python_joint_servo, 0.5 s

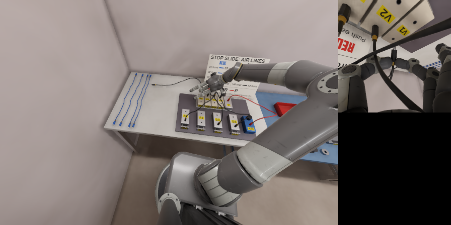R joints 48 40 53 105 -10 41 -154, 654 58 928, 25 48 -84, -75 65 15, 4, tips 0 -17 160, 30 95 176, 0 11 161, -30 94 176. Torso joints 691. Base. Head 13 57. Camera 9 171 1547, 53 12 -84, 22 -98 0
arm.servo_j([0.845, 0.690, 0.922, 1.837, -0.181, 0.713, -2.687])
arm.gripper.move(0.004)
arm.move_thumb(0.000, -0.017, 0.160)
arm.move_index(0.030, 0.095, 0.176)
arm.move_middle(0.000, 0.011, 0.161)
arm.move_ring(-0.030, 0.094, 0.176)
torso.move(0.691)
base.move(0.000, 0.000, 0.000)
head.move(0.220, 0.997)

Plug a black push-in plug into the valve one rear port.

arm.servo_j([0.858, 0.706, 0.932, 1.841, -0.174, 0.701, -2.699])
arm.gripper.move(0.000)
arm.move_thumb(0.000, -0.005, 0.152)
arm.move_index(0.030, 0.090, 0.178)
arm.move_middle(0.000, -0.006, 0.151)
arm.move_ring(-0.030, 0.090, 0.178)
